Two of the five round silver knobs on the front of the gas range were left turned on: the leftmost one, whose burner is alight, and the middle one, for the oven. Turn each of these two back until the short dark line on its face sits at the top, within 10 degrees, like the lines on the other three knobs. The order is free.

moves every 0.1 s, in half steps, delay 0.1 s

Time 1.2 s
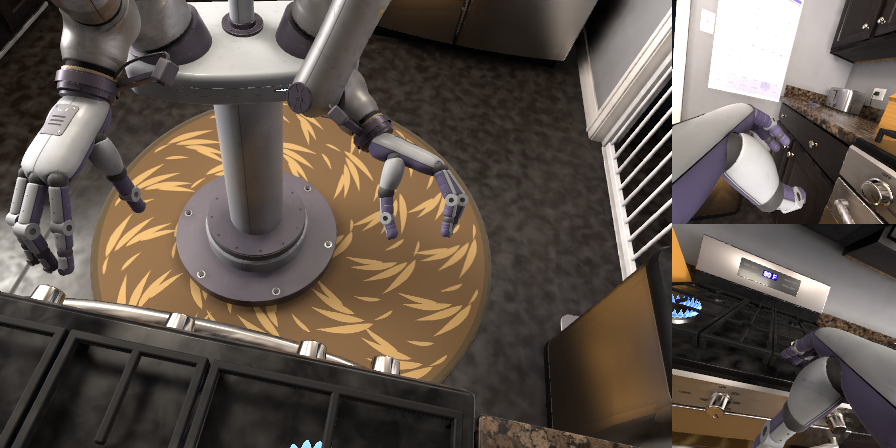C556 R439631328516591461459470414106t516488636i528615637m505616638r482616634 L539653344507543410409540512059t517486637i526411638m506410638r485411634

L476552403443538465500t500499500i500502500m500501500
L480548404445536467500i500499500m500501500
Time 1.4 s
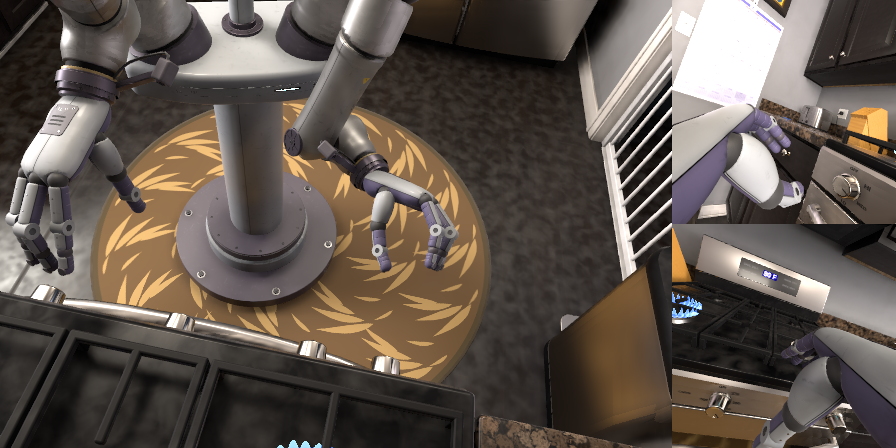C556 R439631328516591461459470414106t516488636i528615637m506616638r482616634 L535657333497524403417554515045t517476636i525416638m505413637r485411634

L483538421454526471500
L489526446468518481500
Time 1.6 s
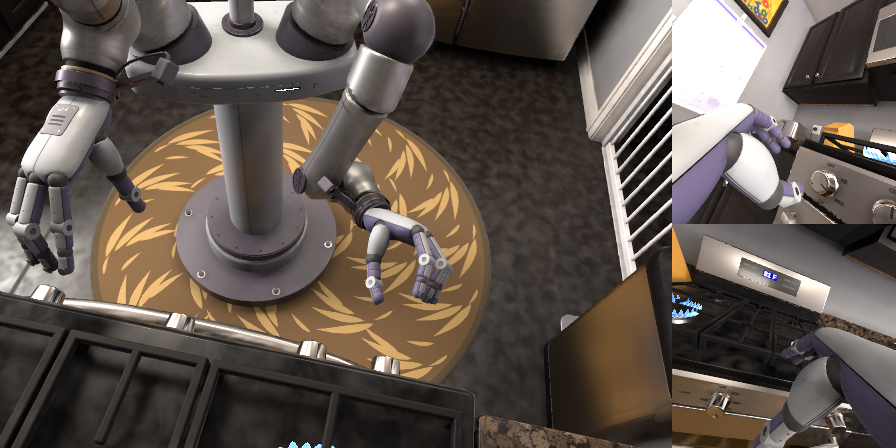C556 R439631328516591461459470414106t516488636i528615637m506616638r482616634 L532661324489507401425565513055t516484637i526413638m505412638r485411634

L495512470482510489500
hold
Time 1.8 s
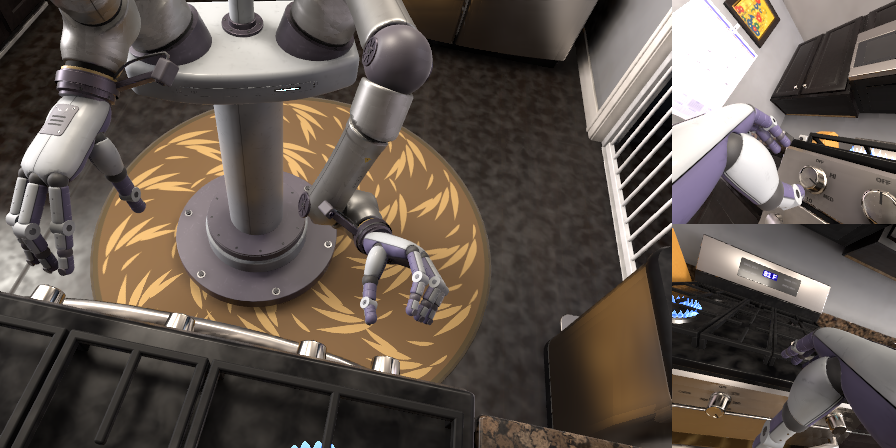C556 R439631328516591461459470414106t516488636i528615637m505616638r482616634 L531662320485502401428568512056t516485637i526413638m506412638r485411634

L502502499
L502500501498500499500
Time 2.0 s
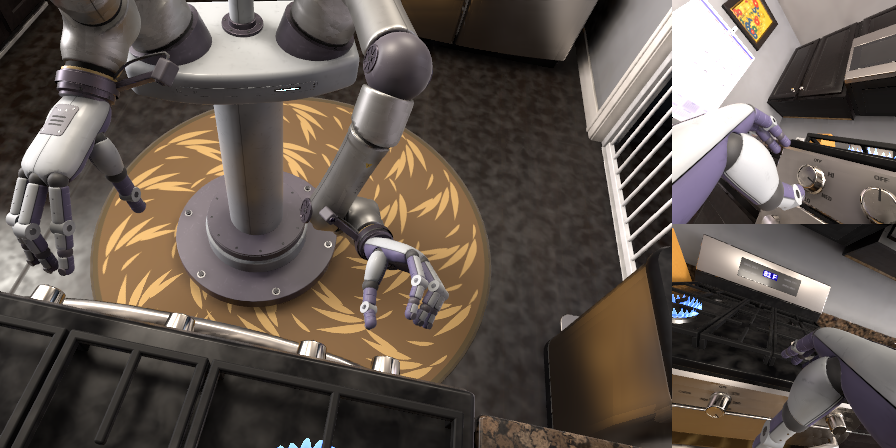C556 R439631328516591461459471414106t516488636i528615637m506616638r482616634 L532662320485500401429569511056t516485637i526412638m506412638r485411634

hold
Lt500499500i500501500m500501500
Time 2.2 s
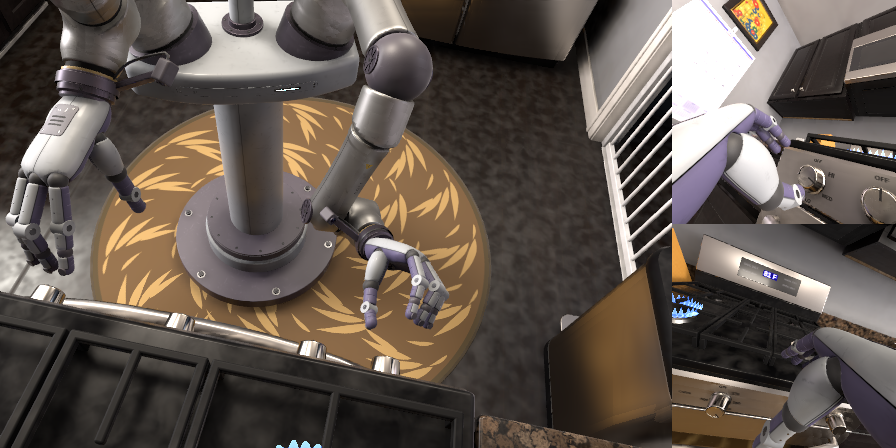C556 R439631328516591461459471414106t516488636i528615637m506616638r482616634 L532662320484500401429570511056t516485637i526412638m505412638r485411634

L499500489t500497500i500502500r500503500
L494500474t501489499i500506500m500503500r501507500
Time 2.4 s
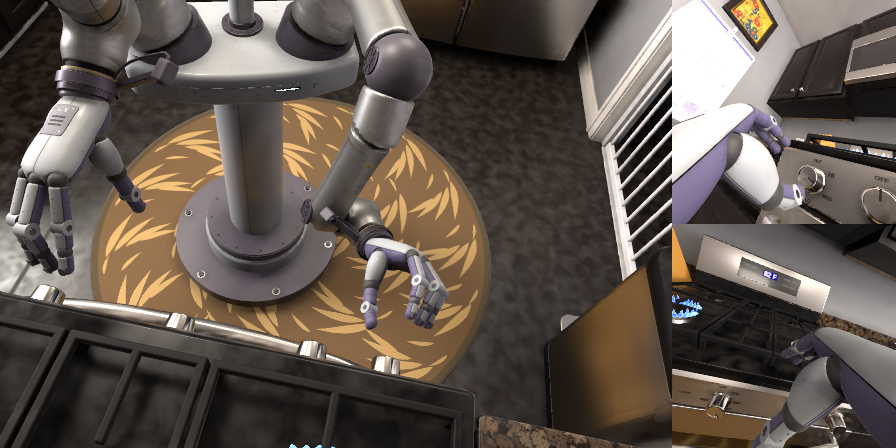C556 R439631328516591461459471414106t516488636i528615637m505616638r482616634 L532662319484500401429570511055t516484637i526413638m506413638r485412634

L492500461t500495500m500505500r500505500
L490500450t500496500i499505500m500505500r500505500
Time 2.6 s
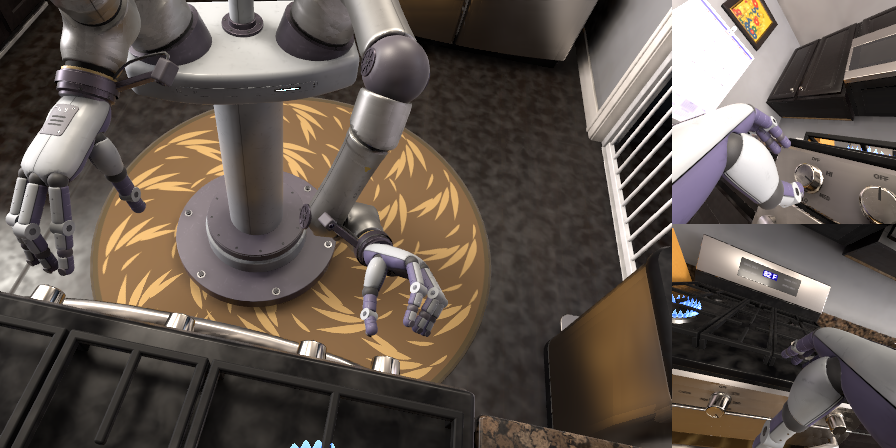C556 R439631328516591461459471414106t516488636i528615637m505616638r482616634 L531662315484499401429570511046t517478637i525417638m506415638r485416634

L491500448t499497500i499505500m500505500r500505500
L492500452i499506500m500505500r500505500
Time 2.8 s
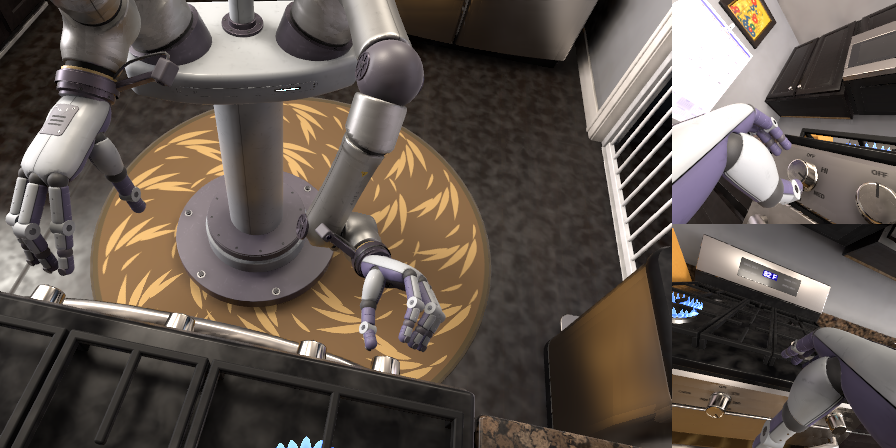C556 R439631328516591461459471414106t516488636i528615637m505616638r482616634 L529662309484499401429570511043t517478637i525419638m505418638r485418634

L494500461t500496500i499506500m500505500r500505500
L495500470t500496500i499506500m500505500r500505500
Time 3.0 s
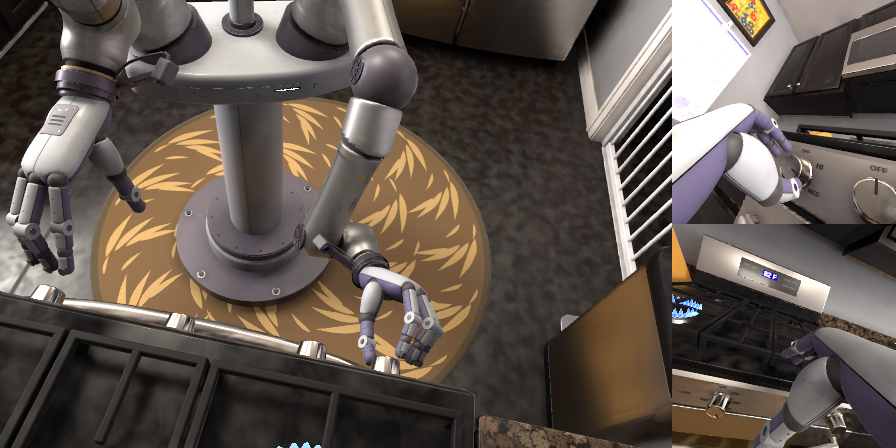C556 R439631328516591461459471414106t516488636i528615637m505616638r482616634 L529662304484499401429570511037t516476637i525424638m505421638r486422634

L499500481t500501500i499506500m500505500r500505500
L500500492i500501500m500505500r500505500
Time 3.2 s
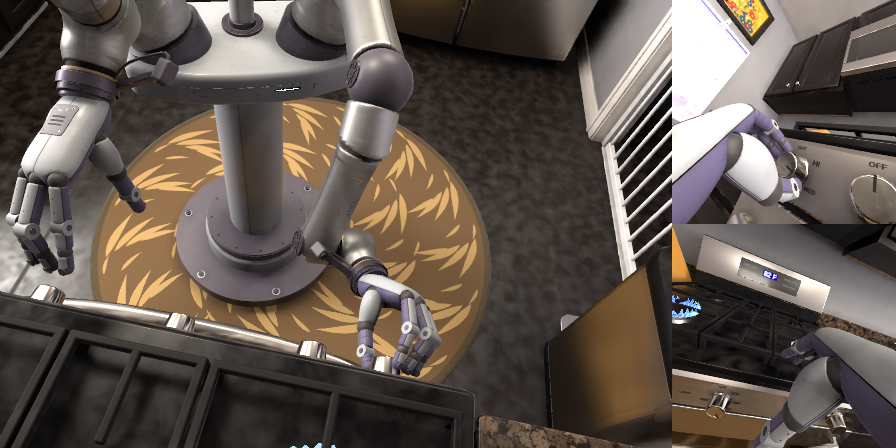C556 R439631328516591461459471414106t516488636i528615637m506616638r482616634 L528662302484499401429570511036t516477637i525425639m506424638r486425634

Lm500505500r500505500
Lt501491499i500506499m500501500r500505500
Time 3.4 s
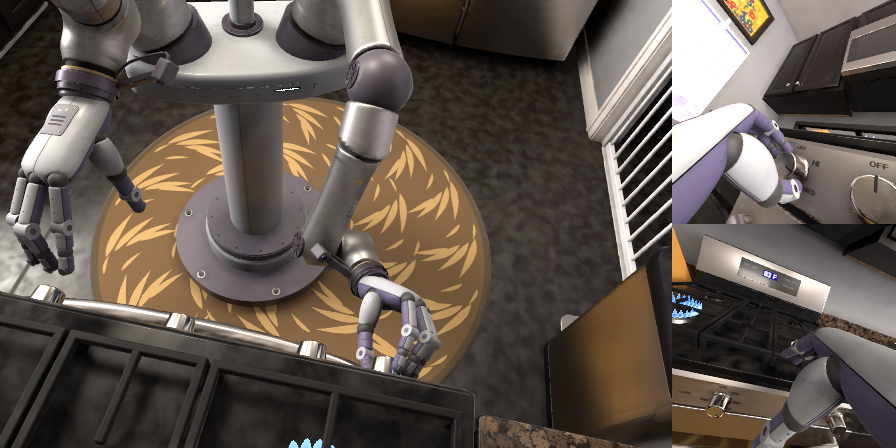C556 R439631328516591461459471414106t516488636i528615637m506616638r482616634 L528662302484499401429570511037t516478637i525425639m505426638r486427634

Lt502479496i499513497m500503498
Lt503469492i498519495m500507497
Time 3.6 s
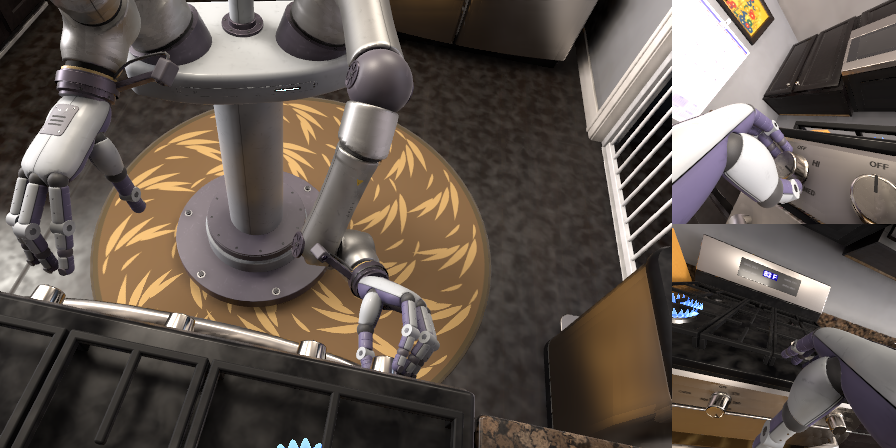C556 R439631328516591461459471414106t516488636i528615637m505616638r482616634 L528662302484499401429570511035t516478637i525426639m506426638r487430634

Lt503468490i498520493m500508496
Lt503468490i498521493m500509497r500502500
hold
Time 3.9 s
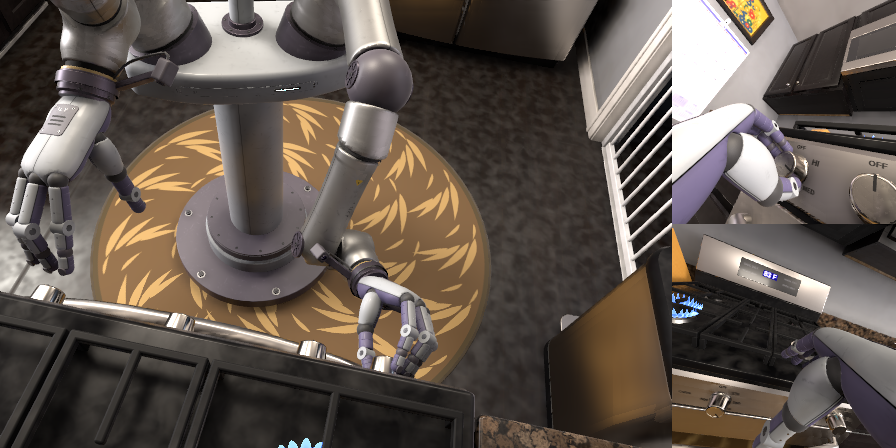C556 R439631328516591461459471414106t516488636i528615637m505616638r482616634 L528662302484500401429570511033t516475637i524426638m506426637r487431634

hold
hold
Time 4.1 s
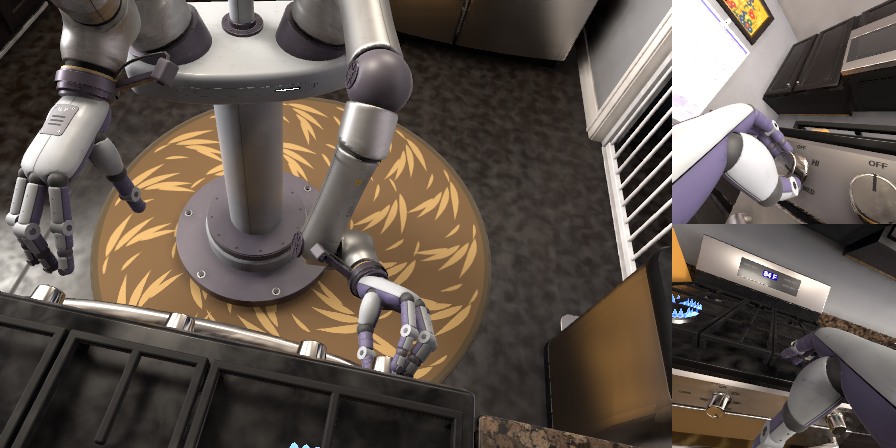C556 R439631328516591461459471414106t516488636i528615637m505616638r482616634 L528662302484500401429569511033t516475637i525426639m506426638r487433634

L501500498502500509500
L501500498503500519500
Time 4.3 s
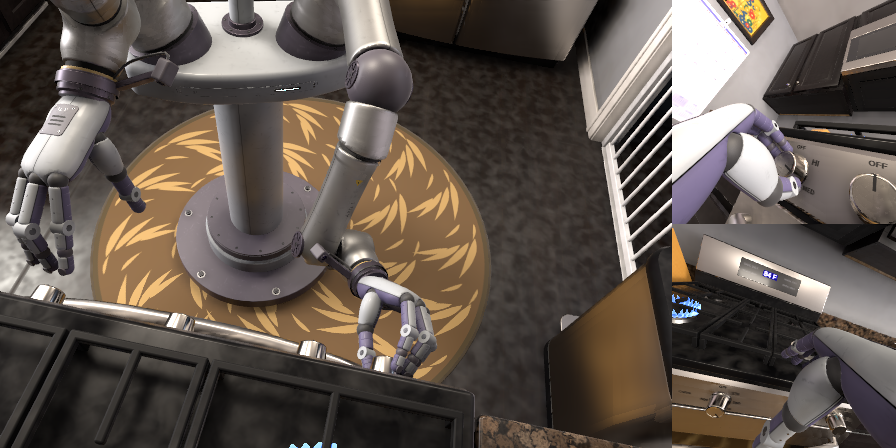C556 R439631328516591461459471414106t516488636i528615637m505616638r482616634 L528662302484500401427568511033t515475637i524426638m506426638r487433634

L502500499506500533500
L502502499508500548500
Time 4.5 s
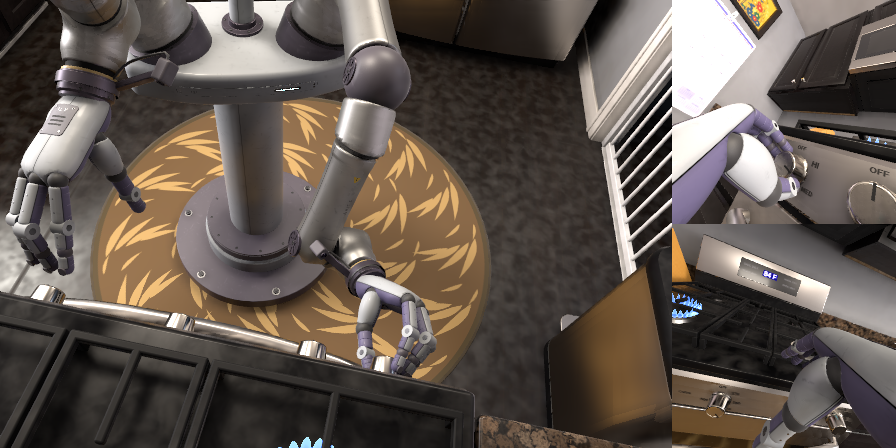C556 R439631328516591461459471414106t516488636i528615637m505616638r482616634 L528662302484499401423562512033t513475637i524426638m505425638r487433634

L503502497510498565500t507469490m500510496
L505502497512498573500
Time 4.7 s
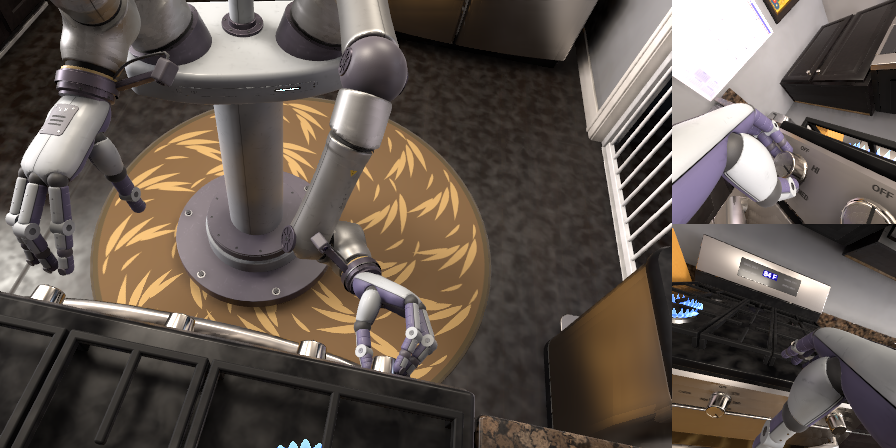C556 R439631328516591461459471414106t516488636i528615637m505616638r482616634 L528662302484499401409540514033t513475637i524426638m506425638r487433634

L505502497514500580500
L505502497514500582500t508468491
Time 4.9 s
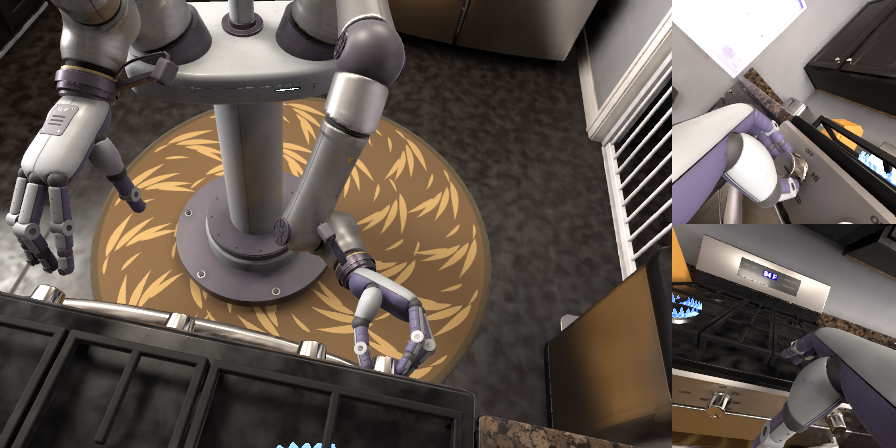C556 R439631328516591461459471414106t516488636i528615637m506616638r482616634 L528662302484499401402512516033t513476637i524427638m506426637r487433634

L504502499514498582500
L502504499513498584500
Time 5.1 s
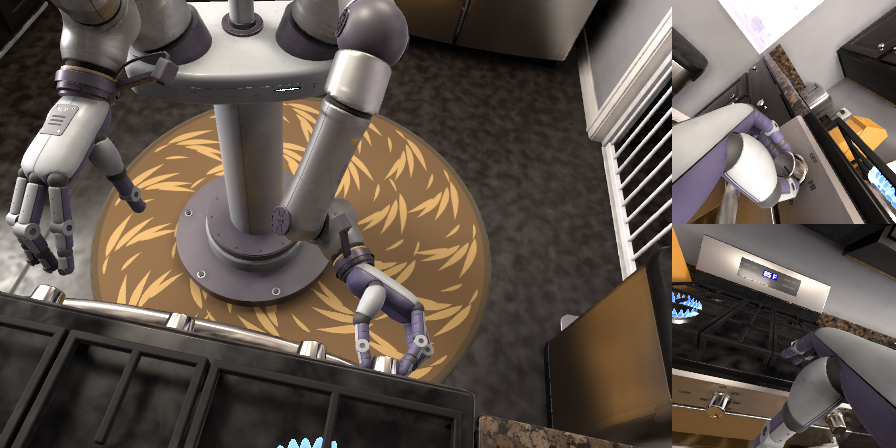C556 R439631328516591461459471414106t516488636i528615637m505616638r482616634 L529662302484499401403482516033t513476637i524427638m505426637r487433634

L502504499514498582500t509468490
L502502499516500583500
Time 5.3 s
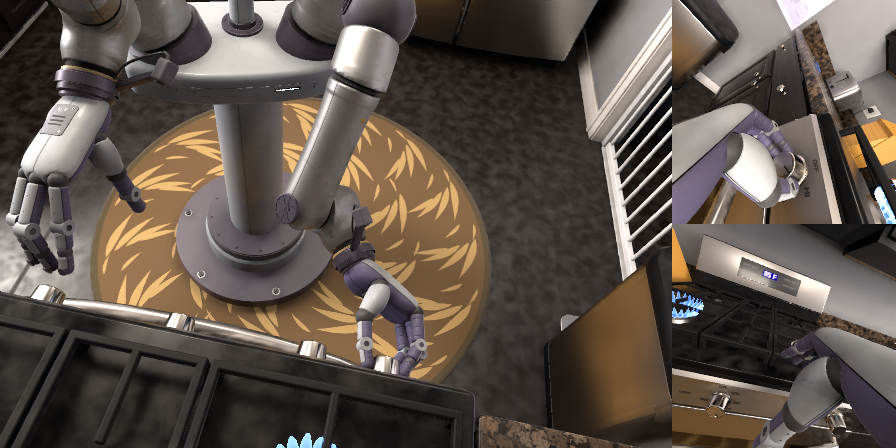C556 R439631328516591461459471414106t516488636i528615637m506616638r482616634 L529663302485499401413453514033t513476637i524427638m505426637r487433634

L502502499514500582500
L502502499514500580500
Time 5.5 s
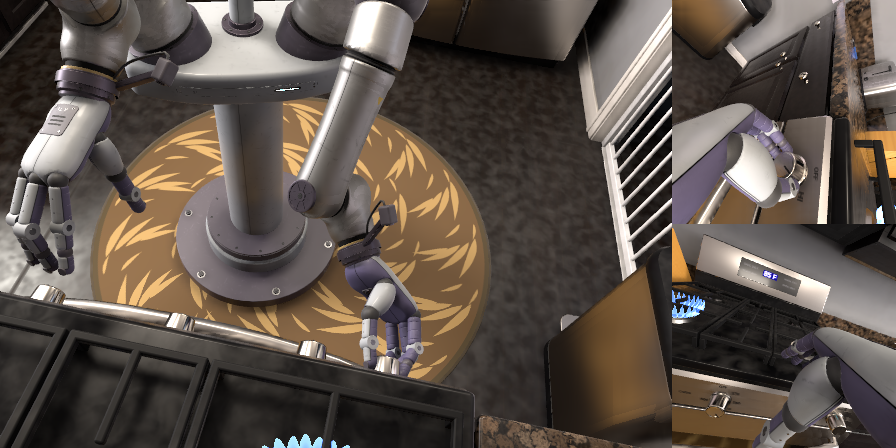C556 R439631328516591461459471414106t516488636i528615637m505616638r482616634 L529663302484499401431429511033t513476637i524427638m505426637r487433634

L502502501512500571500t510468490
L502502501511500561500
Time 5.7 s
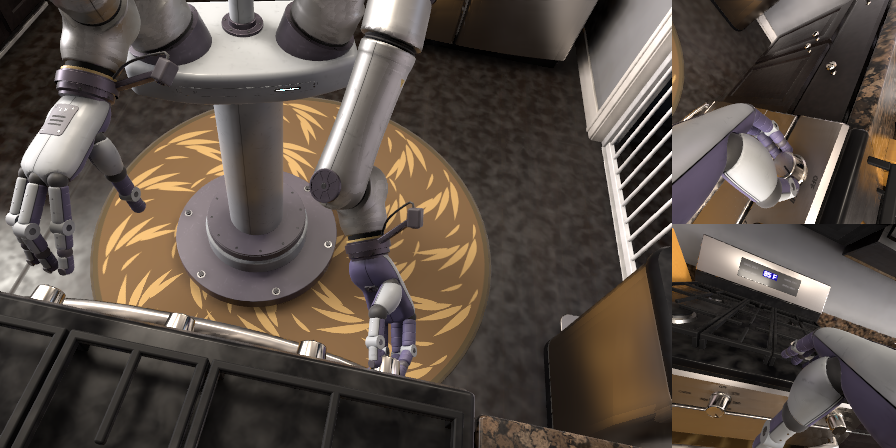C556 R439631328516591461459471414106t516488636i528615637m506616638r482616634 L529663302484500401447415509033t513476637i524427638m506426637r487433634

L502502501509500546500
L504502501507500531500t508475494i499515496m500507498
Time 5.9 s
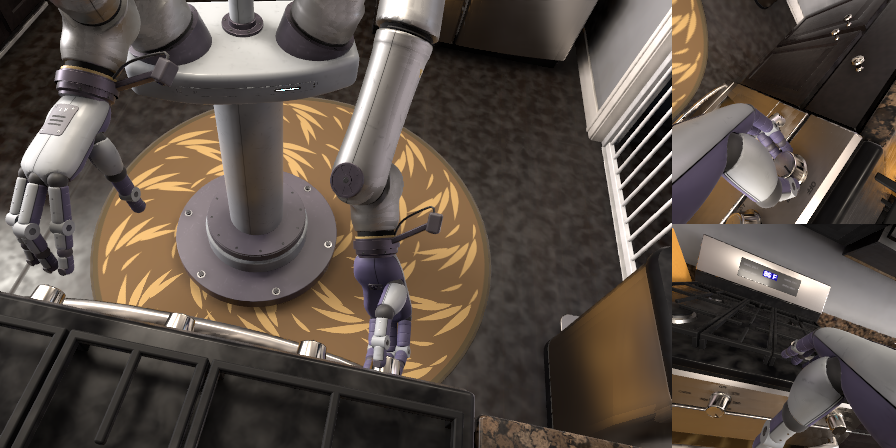C556 R439631328516591461459471414106t516488636i528615637m506616638r482616634 L528663302484500401465406506033t514476637i524427638m505426637r487433634

L503502503504500517500t503492499i500505499m500502499
L503502505t501501500i500499500m500499500r500499500
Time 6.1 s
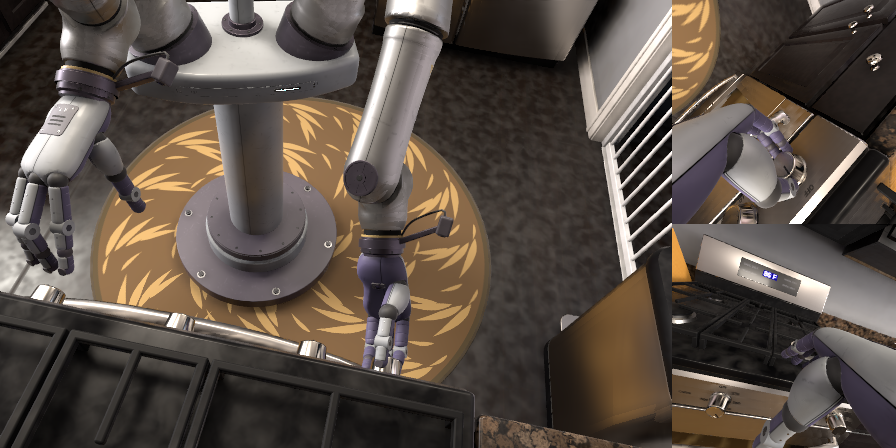C556 R439631328516591461459471414106t516488636i528615637m505616638r482616634 L529663302484500401474404504034t511476637i524426638m505425638r487433634

Lt502501500i500499500r500498500
Lt502502500i500498500m500498500r500497500
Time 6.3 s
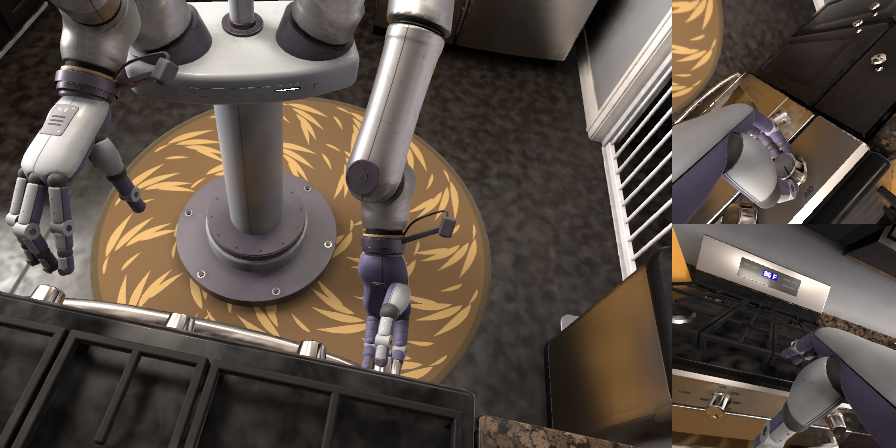C556 R439631328516591461459471414106t516488636i528615637m505616638r482616634 L529663302484500401475403504037t512478637i525425639m506424638r487432634

Li500497500m500498500r500497500
Lt502504500i501493500m500494500r499493500
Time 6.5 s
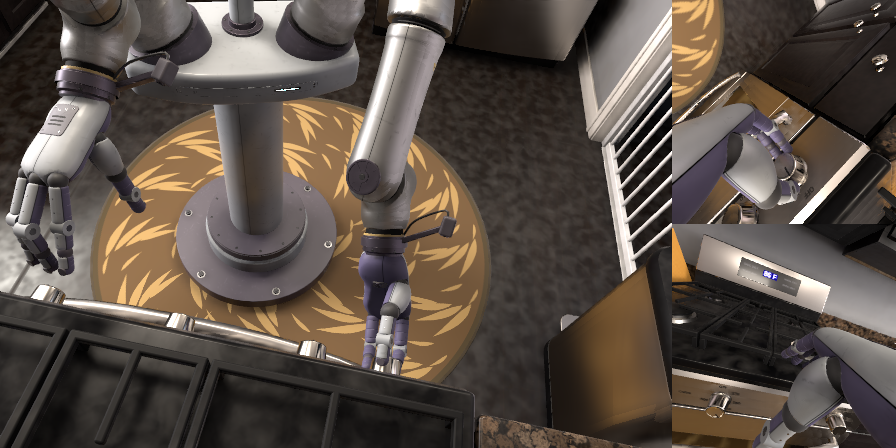C556 R439631328516591461459471414106t516488636i528615637m505616638r482616634 L529663303484500401475403504039t513479637i525424639m505423638r487430634

Lt503508500i501489500m500490500r499486500
Lt503506500m500492500r499488500
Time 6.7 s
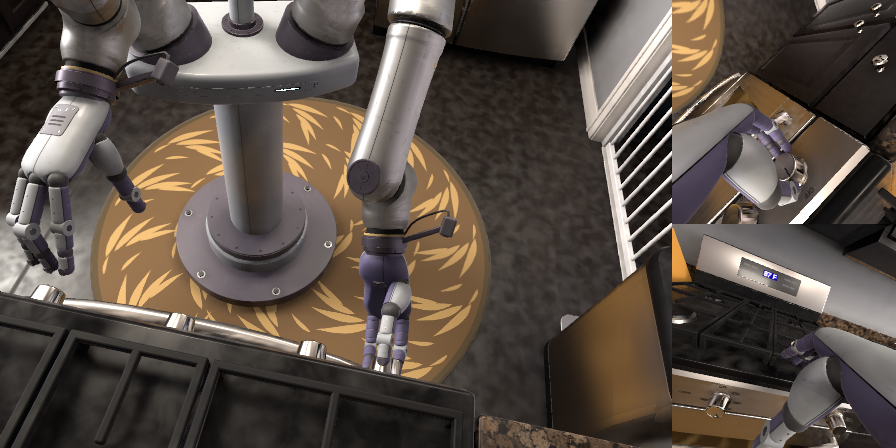C556 R439631328516591461459471414106t516488636i528615637m505616638r482616634 L529663303484500401475403504047t514482637i525419639m506419638r486425634

Lt502502500i500495499r499489500
hold
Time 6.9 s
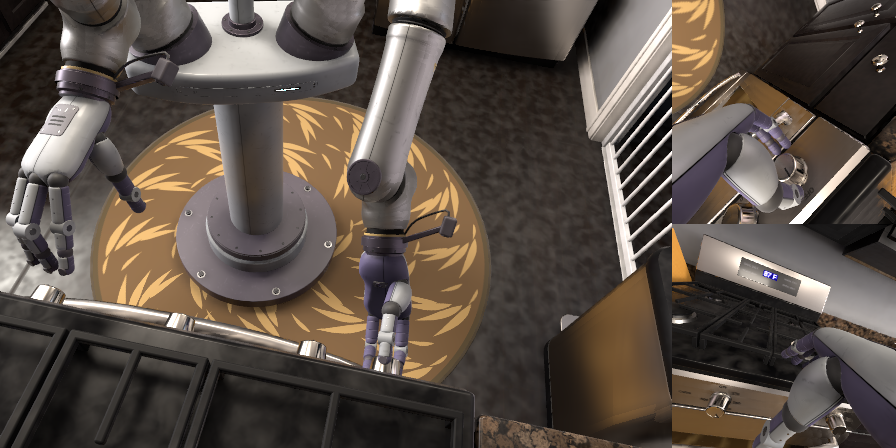C556 R439631328516591461459471414106t516488636i528615637m505616638r482616634 L529663303484500401475403503055t516485637i526414638m506414638r485417634

R500500500501502498500t500503501i500497501m500497500r500497500
R503502505499508487500t500509501i499491501m500491500r501491500
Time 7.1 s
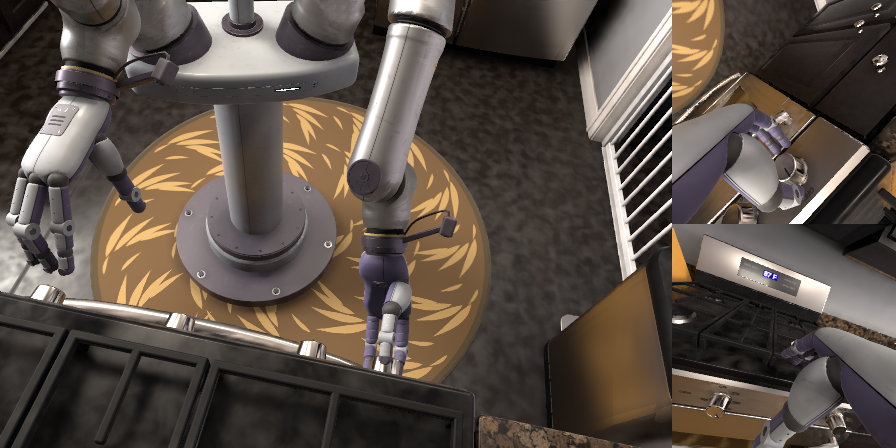C556 R439631328516591462459471414106t516488636i528615637m506616638r482616634 L529663303484500401475403504054t516484637i526414638m506414638r485414634

R508508508498514475500t500512501i499489501m500488500r501488500 L501500502t500501500i500498500m500498500r500497500
R513514514498524458500t500512500i499489500m500488500r501488500 L502500515
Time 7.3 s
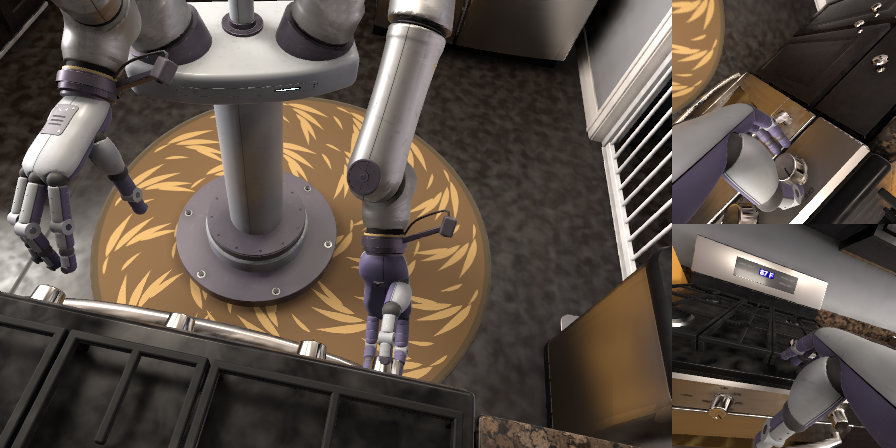C556 R439631329520590460454473416100t517493637i528609639m506610638r483610634 L529663303484500401475403504054t516484637i526414638m505414638r485414634

R516520517498534444500t500510500i499491499m500488500r501489500 L507498531504500499500m500498500
R518524517498538435500t500511500i499490500m500488500r501488500 L513492555509500498500
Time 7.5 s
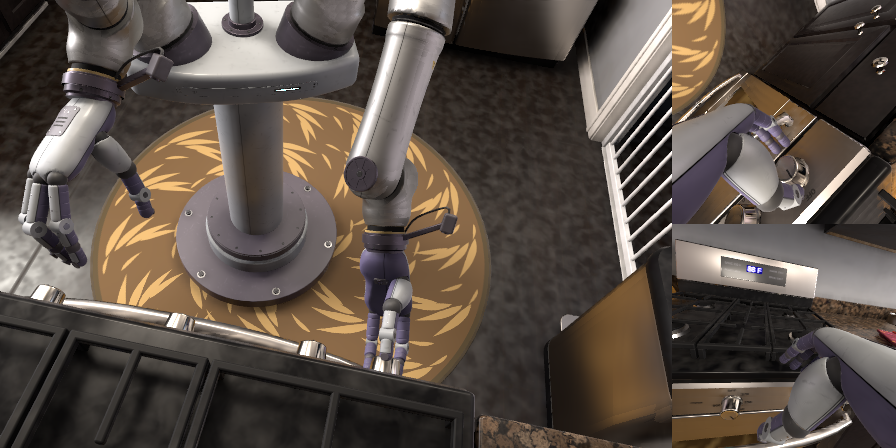C556 R441633330531585457442481421085t517501637i527602639m505603638r484603634 L529663305484501401475403503056t516485637i526412638m506413638r485412634

R521528516499538434500t500512500i499490500m500488500r501488500 L525486573511500499500t500503500i500497500m500497500r500497500
R519528515500538436500t500501500i500499500m500500499r500495500 L538476576511500499500t500508500i501492500m500492500r499493500
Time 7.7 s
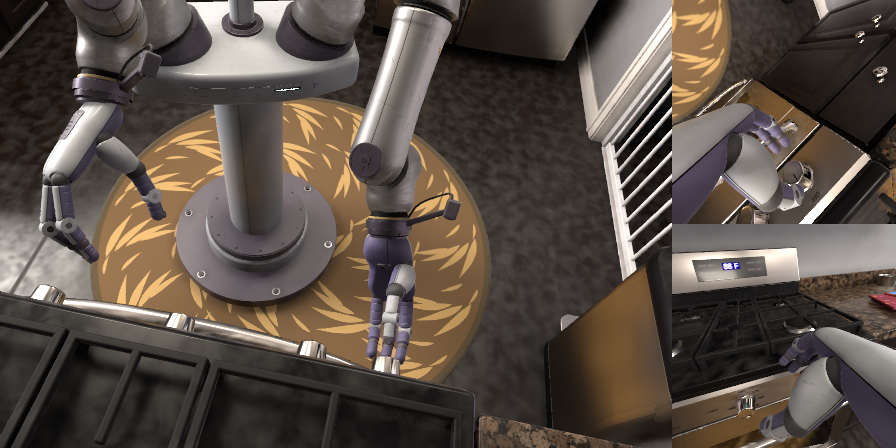C556 R445636332547572449426501433069t517509637i526595638m505594638r484594634 L532662314484505401474403499057t516485637i526412638m506412638r485411634

R519530513502536438500t500508500i500496500m500499500r500496500 L549468573509500498500i501493500
R520532511503536439500t500501500i500499500m500497500r500498500 L556460570
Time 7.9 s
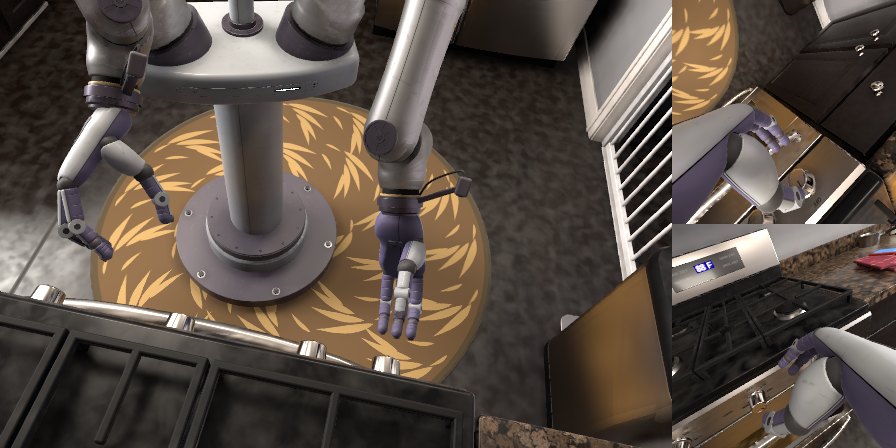C556 R447639333555560442420519444068t517510637i526594638m505594637r485592634 L537659322485509402474404495068t516491637i526406638m505406638r484406634

R521532507503536439500t500503500i500496500m500495501r500497500 L558460565504502499500r500498500
R521532506503536439500t500501500i500496500m500495500 L553462557
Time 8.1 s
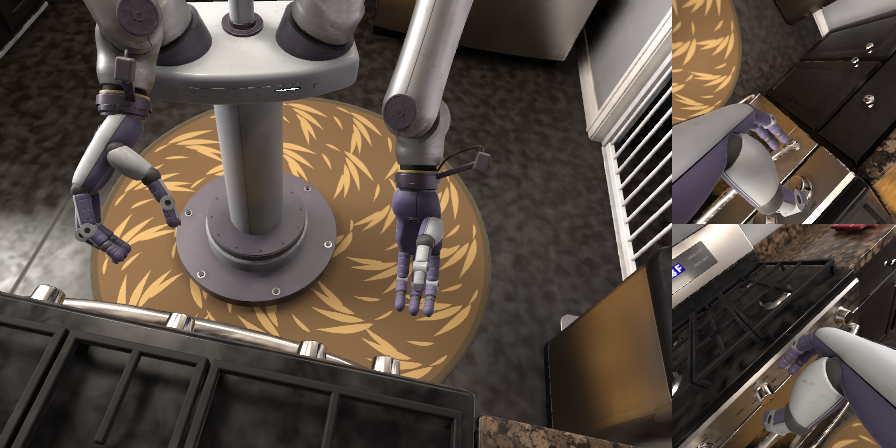C556 R450641334559548435420538455062t517513637i526592638m505590638r485590634 L544654329484510402473404494071t516492637i527405638m506404638r484404634

R521532506503536439500t500502500i500499500m500499500 L543468550502502499500
R520532503503538441500t501514498i500493499m500496499 L528480536502500499500
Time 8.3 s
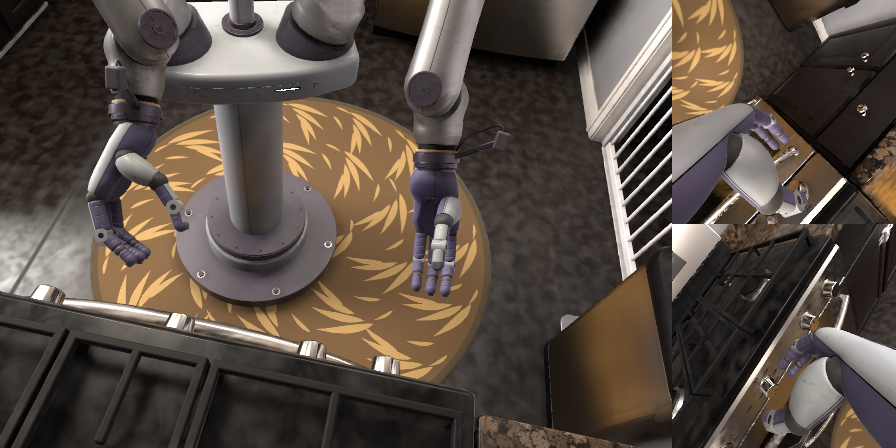C556 R451644334560539430423552463060t517513637i526590638m506589638r485589634 L548651333484511402473404494072t516493637i527405638m506404638r484404634

R522532504503538441500t500501500i500498500m500499500 L517490521
R521532499503538441500t500506499i500495499m500497499 L508496508
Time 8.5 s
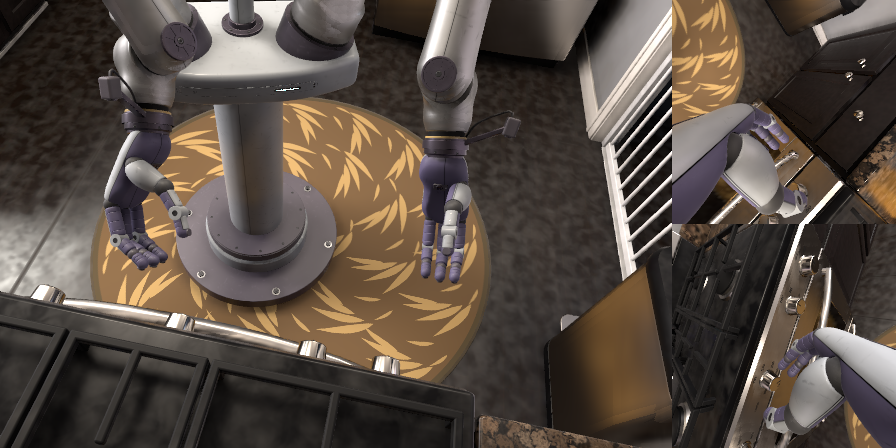C556 R454647334557526422432568474051t517520636i526588638m505588638r485589634 L550650336484512402473404493072t516493637i527405638m506404638r484404634

R521532497503538441500t499494500i500501500m500501500 L501498502
R522534493502538438500t500496500i500501500 L500500500
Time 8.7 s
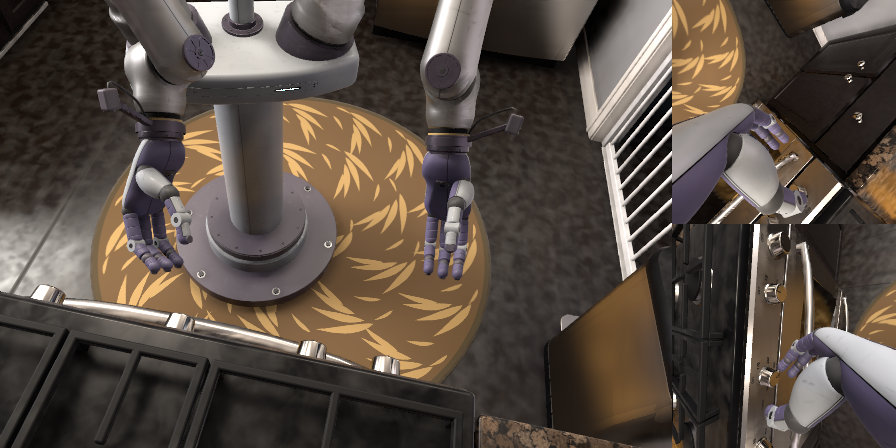C556 R456650333550515415446582483050t517520636i526586638m505587637r485589634 L551649337484512402473404493072t516493637i527405638m505404638r484404634

R523532491500538436500
R524530488501540434500
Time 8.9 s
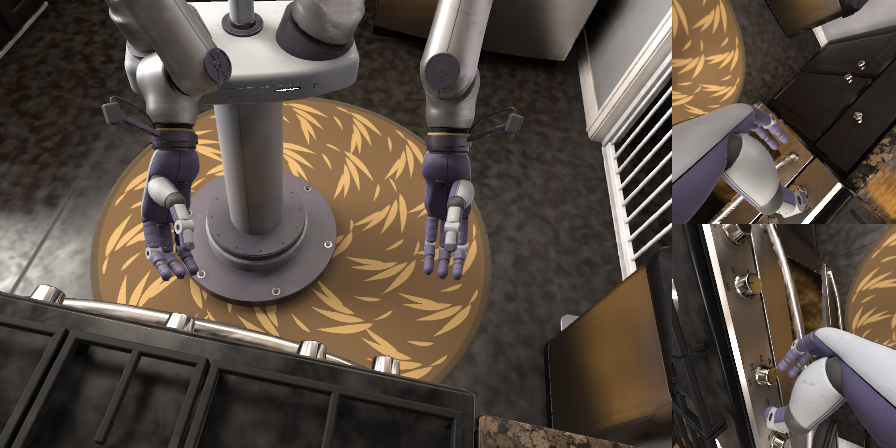C556 R458653332540505408464593489054t517516636i526587638m505588637r485589634 L551649337484512402473404493072t516493637i527405638m506404638r484404634

R522528485501538434500
R520526480500536436500
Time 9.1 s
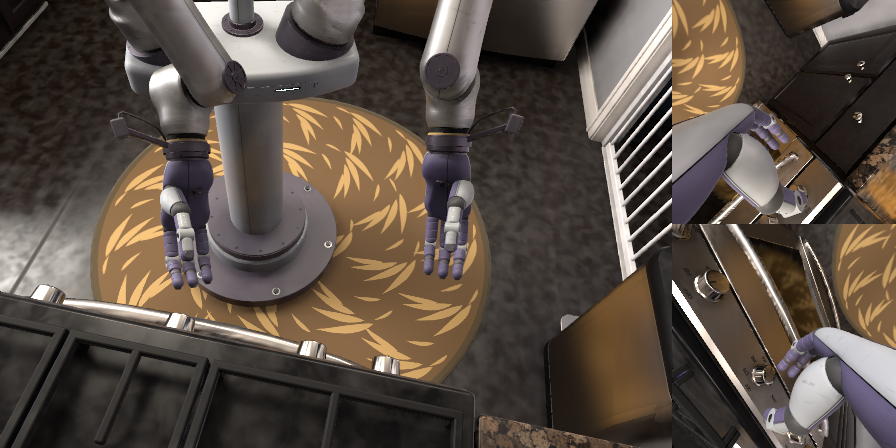C556 R460655331526497403486599493056t517515637i526587638m506588637r485589634 L551649337484512402473404493072t516493637i527405638m506404638r484404634

R518522480501534442500
R512514485501524457500
